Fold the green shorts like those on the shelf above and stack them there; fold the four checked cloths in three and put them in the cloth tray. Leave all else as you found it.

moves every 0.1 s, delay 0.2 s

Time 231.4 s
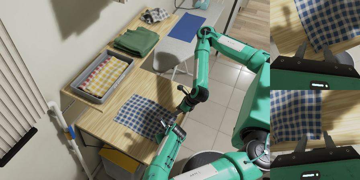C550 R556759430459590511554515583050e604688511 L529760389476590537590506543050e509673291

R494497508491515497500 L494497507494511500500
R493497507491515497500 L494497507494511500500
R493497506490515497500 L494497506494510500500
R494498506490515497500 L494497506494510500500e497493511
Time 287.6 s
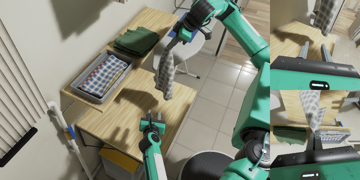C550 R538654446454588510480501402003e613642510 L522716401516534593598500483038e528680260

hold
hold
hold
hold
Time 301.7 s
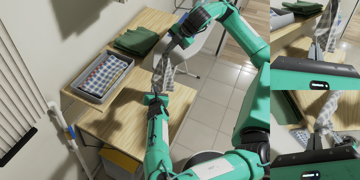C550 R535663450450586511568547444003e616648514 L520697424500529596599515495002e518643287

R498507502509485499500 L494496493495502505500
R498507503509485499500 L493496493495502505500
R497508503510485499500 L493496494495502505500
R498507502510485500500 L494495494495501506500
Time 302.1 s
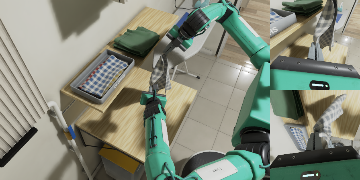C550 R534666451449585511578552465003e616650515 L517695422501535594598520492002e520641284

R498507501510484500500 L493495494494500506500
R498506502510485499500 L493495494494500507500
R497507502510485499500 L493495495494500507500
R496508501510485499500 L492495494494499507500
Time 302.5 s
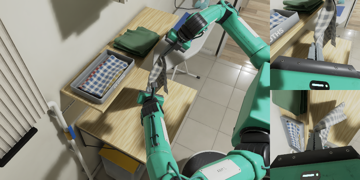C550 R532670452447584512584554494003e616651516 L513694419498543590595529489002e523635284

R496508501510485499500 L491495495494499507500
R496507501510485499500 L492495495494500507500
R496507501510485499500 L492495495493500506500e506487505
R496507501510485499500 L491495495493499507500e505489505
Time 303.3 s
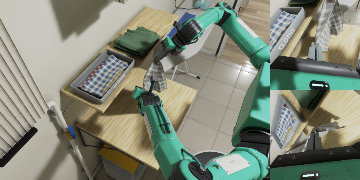C550 R527677453444582512576546546003e616654516 L505690415485558580588545484002e531621287

R495508500511485499500 L492495496492497509500e504490509
R494507501511486499500 L492495497492497509500e502493508
R494507501511486499500 L492496498493497508500e499497507
R494507501510485499500 L492496498493497509500e497500506
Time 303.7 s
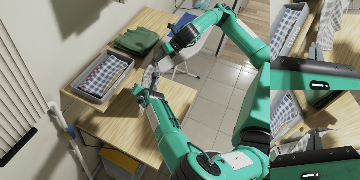C550 R524681453443581513565535568003e615655516 L501688413474564573582554482002e533617289

R495507501510485500500 L492496498493496509500e495502506
R495507501511486500500 L493496499493496509500e494503507
R495507501512486500500 L493495499493496509500e494503508
R494506501511486499500 L493496499493496509500e493504509
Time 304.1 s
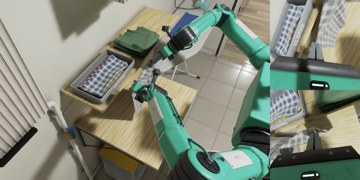C550 R521685453441580513548522585003e615656516 L497687413462567564576562480002e532617291

R495504501509488499500 L495497499494496508500e493504508
R497503501506492500500 L497498500496497506500e494503507
R500501501503496500500
hold
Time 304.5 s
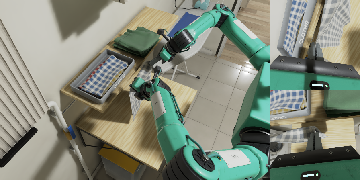C550 R519686454440579513535512593003e614656516 L495687412453567557571567479002e530619293

hold
hold
hold
hold
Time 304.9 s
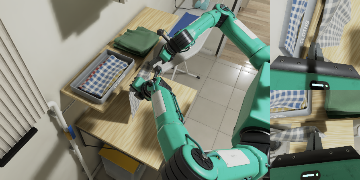C550 R519687454440579513534511593003e614656516 L495687412453567557570568479002e530619294

hold
hold
hold
hold
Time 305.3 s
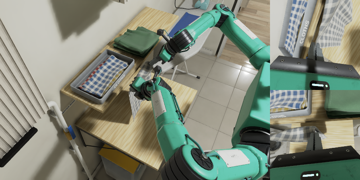C550 R519687454440579513534511593003e614656516 L495687413453567557570568479002e530619294

hold
hold
hold
hold
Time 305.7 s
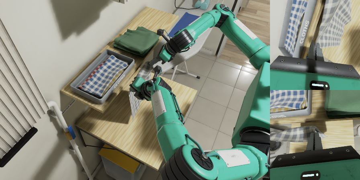C550 R519687454440579513534511593003e614656516 L495687412453567557570568479002e530619294

hold
R499501500501499501500 L499501501500500501500e494506502
R497504502 L496504502e490511502
R494508503502499501500 L493508503499501502500e486517502
R492511504502499501500 L491511503499501503500e484522502
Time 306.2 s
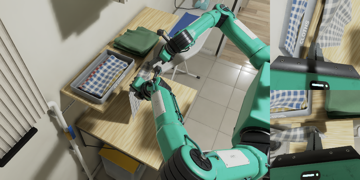C550 R518688455439578513534511594003e614657516 L494688413452567557570568478002e528621294

R491514504502498502500 L489515504500501504500e482526503
R491517505503498503500 L488518504501501505500e481528504
R491520505503498504500 L489519504501501506500e482529504
R492521504503498504500 L490520504501501507500e485525505
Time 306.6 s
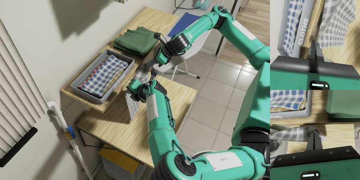C550 R514694456437576514531508595003e613660516 L489694415450565558566571477002e521631294

R494521503503498504500 L492521503500501507500e487521507
R495521502504498504500 L494521502500501506500e489518507
R496523502504499504500 L495522501500500505500
R498523500503498503500 L496523500500500505500
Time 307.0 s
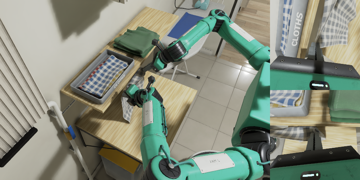C550 R510703458432572516528505596003e612665517 L485703416445560559559577476002e516640296

R502522498502498500500 L500523497498501503500e492520503
R507522495502498497500 L506522494496501500500e493520499
R513520492501498495500 L511519491496501498500
R516518490501498495500 L515518490496501498500
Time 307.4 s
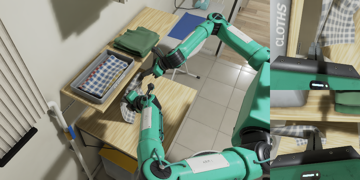C550 R511714457432572517525501597003e611670517 L485714415444560557556578473002e512648297

R517518491 L516518491496500497500
R516519491500500498500 L515518492497500497500
R515519492500500498500 L515519492498500497500
R516518491500500498500 L516519491498500497500
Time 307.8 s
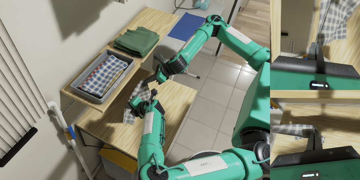C550 R517723453435575516524500597003e611673517 L491722411447565554559574469002e512651296

R516517492500500498500 L516518491498500496500
R517518492 L517517492498500496500
R516519492499500499500 L516517492498500497500e497513497
R516518491499500499500 L516518491498500497500e497519494
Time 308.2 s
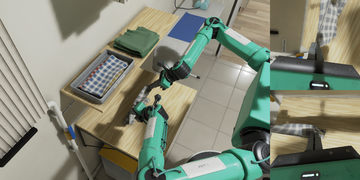C550 R523729449437576516524499597003e611677517 L497730408450569553563571468002e511655294

R516518491500500498500 L516518491498500497500
R516518491500500498500 L517518491498500497500
R516518492 L517518491497500496500
R517518492499500498500 L516518492497501495500
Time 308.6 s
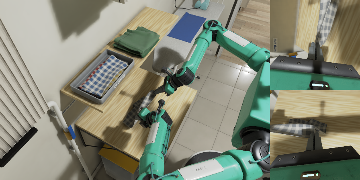C550 R530738445439578516524500597003e611682516 L504738403454573550566566466002e510661293

R516518492e498508498 L516519492497501495500
R516518491500500498500 L516519491497500495500
R516518491500500498500 L515518491497500495500
R516518492500500498500 L516518492497500495500
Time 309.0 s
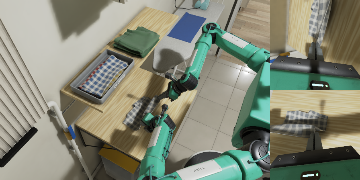C550 R536747442441579515524500597003e610686516 L510747400459578547571560463002e510665292

R516518492499500498500 L517518492497500495500
R517519491499500498500 L517518491497500495500
R517518491500500498500 L517517491497500495500e499516496
R517517491500500498500 L517517491497500495500
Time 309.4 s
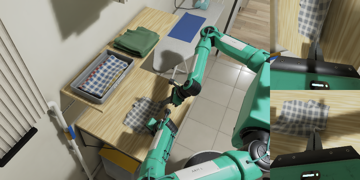C550 R543755438443581514524500597003e609691515 L517754396465583544575553460002e509668293

R517516491500500497500 L517517490498500495500
R518516490499500496500 L517517490498500496500
R518515490499500496500 L518516490498500497500
R518515491499500496500 L519514491498500497500
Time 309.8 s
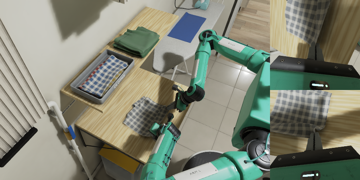C550 R548761434446583514524500597003e608696513 L523761392470586542578547459002e509674291

R517513492499500497500 L517511491498500497500
R514510493499500498500 L514507493498500497500
R511508494500500498500 L511504495
R508505496500500498500 L508502496499500499500
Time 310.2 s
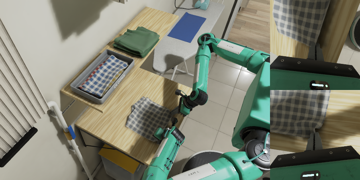C550 R555767430450586512525500597003e608701512 L530766388474588539580542458002e509678291

R505502498
hold
hold
hold
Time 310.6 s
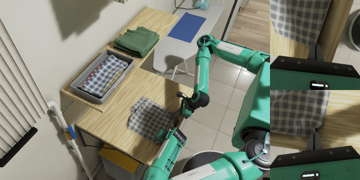C550 R557768430452587512525500597003e607702511 L531767388475589538580542457002e509679291

hold
R502500500 L503499499
R503500499 L505499498501500501500
R505500499 L506500497502500503500
R505499498 L507500496502500504500
R505499498 L508500495502500503500
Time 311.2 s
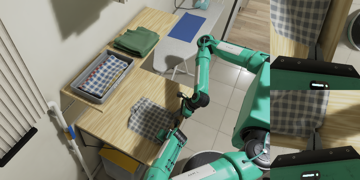C550 R557768429452587512525500597003e607702511 L532767387474588539580543458002e510680290

R505500498 L508500496502500503500
R505500499 L507500497502500503500
R504500499 L505500498
L503499499500500501500
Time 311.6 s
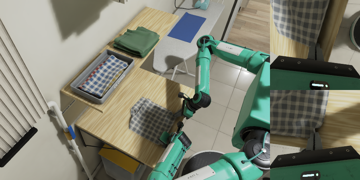C550 R559768428452587512525500597003e607703510 L535767385469585542578548459002e510683288

hold
hold
hold
R501499500500500501540 L501499500500500500516
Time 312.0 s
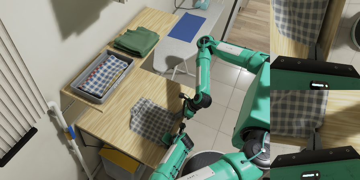C550 R559769428452587512525500597003e607703510 L535767385468585542577549459002e510684288

R501499500500500501540
R502499501500500500540
R501499500500500500527
R501499500
hold
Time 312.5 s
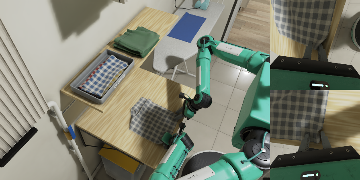C550 R560768428451586512525500597044e607703510 L535767385468585542577549459018e510684288

hold
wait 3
R502496500499501500500 L502495499499500499500
R503492500499502499500 L503491498497500497500
R505487501498504499500 L503485497495499494500e501490494
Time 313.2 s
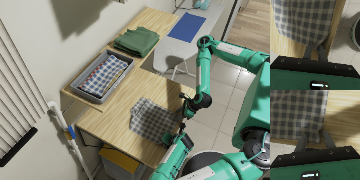C550 R560768428451586512525501597051e607703511 L535767385469585542577548459018e510683288

R505485501496507499500 L503482497494499491500
R503487501494510498500 L502486498495500492500
R501491501493512497500 L501491500496500495500
R500495501495509498500 L501496501
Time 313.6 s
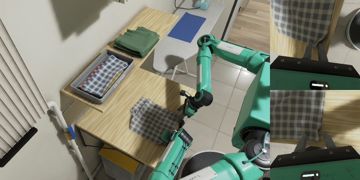C550 R561763428454588512532504595051e608702512 L536761384477590536582538457018e511678286

R501498500
hold
hold
R499497501497506500500 L499498501499501499532
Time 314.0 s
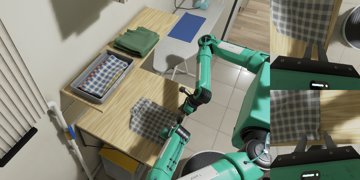C550 R561762429457589512542508590051e609702512 L536760384479592534583535456018e511676287

R497494502493512499500 L497496503497501498500
R496493503491515498500 L495496504497501497500
R496494504491515497500 L495496505497501497500
R495495504491515497500 L495497505497500497500
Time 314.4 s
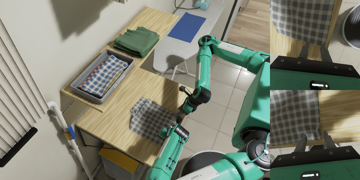C550 R560760429459591510552514584051e610704512 L535759385482593531583532454050e510674288

R494496503491515498500 L494496505497500498500
R493496504492515498500 L494497505498500498500
R493496504492515497500 L494497505498501497500
R493497504491515497500 L493498506497501497500
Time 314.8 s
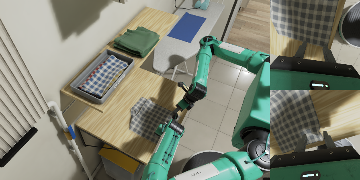C550 R557759431465593507570521568051e612706513 L532758387485595528584527453050e509672291

R493498504491515497500 L493498506497500497500
R494498505491515498500 L494498505498500497500
R494498504491515498500 L494498505498501497500
R495499503492515497500 L494499504498501498500
